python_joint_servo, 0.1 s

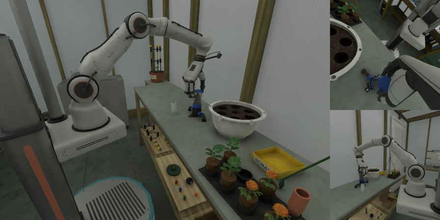R joints 12 42 65 -37 111 139, 675 -147 157, 33 -2 -94, -94 11 -33, 51, tips 22 31 176, 34 103 178, 9 103 177, -14 57 90, -30 56 81. Torso joints 500. Base. Camera -79 -722 455, 59 70 -41, 76 -65 -2
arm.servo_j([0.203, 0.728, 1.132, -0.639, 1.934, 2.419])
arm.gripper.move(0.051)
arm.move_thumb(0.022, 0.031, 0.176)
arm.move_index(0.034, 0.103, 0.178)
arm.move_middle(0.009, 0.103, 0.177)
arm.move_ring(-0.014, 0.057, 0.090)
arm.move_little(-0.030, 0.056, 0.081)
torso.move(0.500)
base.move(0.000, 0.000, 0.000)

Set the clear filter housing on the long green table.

arm.servo_j([0.183, 0.677, 1.212, -0.721, 1.833, 2.039])
arm.gripper.move(0.036)
arm.move_thumb(0.022, 0.049, 0.173)
arm.move_index(0.033, 0.093, 0.176)
arm.move_middle(0.009, 0.094, 0.175)
arm.move_ring(-0.014, 0.057, 0.086)
arm.move_little(-0.029, 0.057, 0.078)
